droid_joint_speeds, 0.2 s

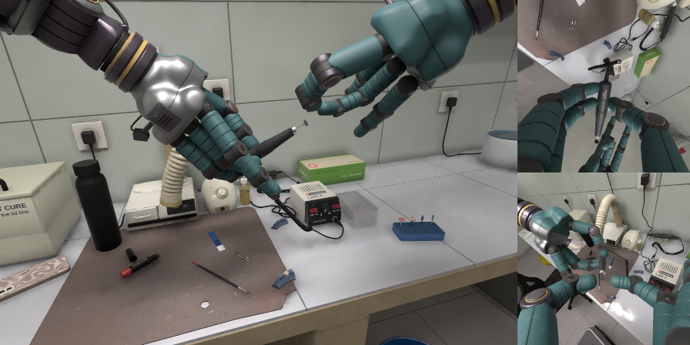R joints 16 32 16 128 123 20 -68, 700 2 1112, 53 62 -58, 57 -77 -30, 26, tips 0 -29 208, 37 164 207, 0 26 211, -37 164 207. L joints 52 66 63 92 142 -46 -11, 768 106 1030, 15 -73 -67, 90 -19 40, 20, tips 0 23 231, 37 -21 234, 0 -25 234, -37 -124 232. Torso joints 186. Camera 245 223 1198, 90 -23 -38, -26 -96 -4

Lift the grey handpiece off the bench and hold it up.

[0.00, 0.00, 0.00, 0.00, 0.00, 0.00, 0.00, 0.87, 0.000, 0.000, 0.000, 0.000, 0.000, 0.000, 0.000, 0.000, 0.000, 0.000, 0.000, 0.000, -0.01, 0.00, 0.00, 0.00, 0.00, 0.01, 0.01, 0.98, 0.000, 0.000, 0.000, 0.000, 0.000, 0.000, 0.000, 0.000, 0.000, 0.000, 0.000, 0.000, 0.000]
